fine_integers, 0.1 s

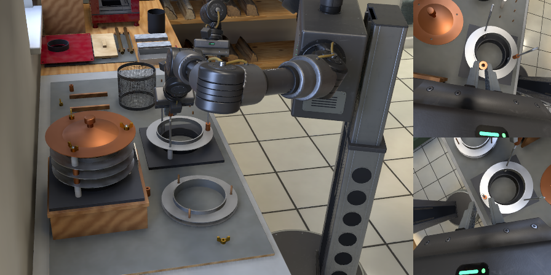R 390 24 232, -5 50 -87, 100 10 0, 28. L 487 185 193, 20 -55 -81, -94 -35 0, 14. Base. Camera 215 1630 1019, 9 -84 -53, -99 -13 3
38990,2358,23165,-18217,-20117,-4857,2806,48684,18461,19291,22133,-15342,7136,1403,0,0,0

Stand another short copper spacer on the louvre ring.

38979,2386,23169,-18217,-20119,-4855,2806,48670,18569,18673,22129,-15343,7130,22,-2,-1,2
